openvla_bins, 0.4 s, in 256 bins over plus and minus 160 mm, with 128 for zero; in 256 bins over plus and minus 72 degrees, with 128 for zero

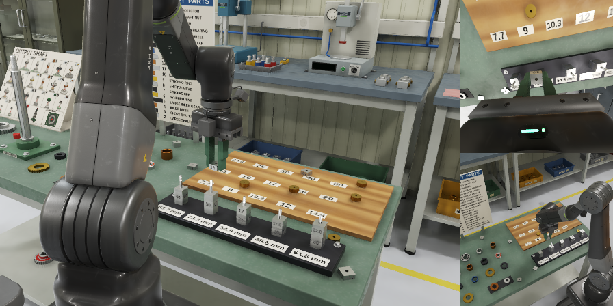R -32 23 912, -2 93 37, 81 23 -53, 23. Base. Camera 468, 2 -93 -37

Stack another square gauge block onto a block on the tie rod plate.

123 140 107 129 120 125 1 128 128 128
